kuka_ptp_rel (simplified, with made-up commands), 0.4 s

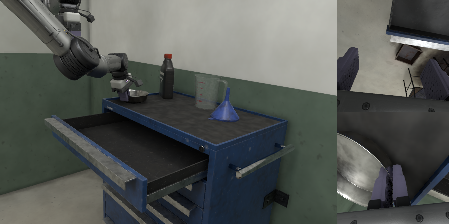R joints 38 12 -52 71 -150 70 -73, 594 -67 140, 31 14 -94, -85 -39 -34, 6. L joints 74 19 -85 118 76 -97 97, 380 2 377, 0 0 -100, 0 -100 0, 94. Torso joints 610. Camera -38 -1050 402, 65 71 -27, 75 -66 6

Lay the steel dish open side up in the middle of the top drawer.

R: PTP_REL {A1 0.68, A2 1.61, A3 0.22, A4 5.16, A5 0.87, A6 4.09, A7 1.59}
R: GRIP(0.1)
L: PTP_REL {A1 0.02, A2 0.03, A3 0.01, A4 -0.02, A5 0.00, A6 0.00, A7 -0.05}
